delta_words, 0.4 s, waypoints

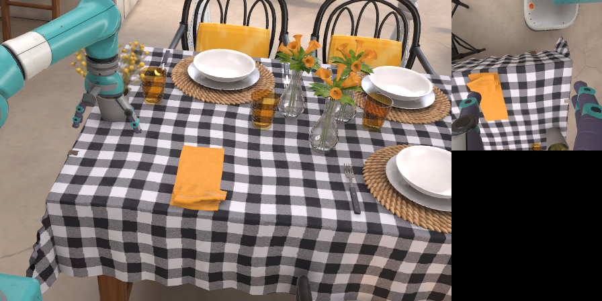R -199 604 883, 0 100 0, -99 0 12, 106, tips 0 -63 122, 10 62 123, -10 62 123. Camera 1628, 4 59 80, 100 -7 0

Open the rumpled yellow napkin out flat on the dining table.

R right 8 down 2 away 8 tipaway 1 cw 3 tipright 1 close 16t500512500i500488500m500488500
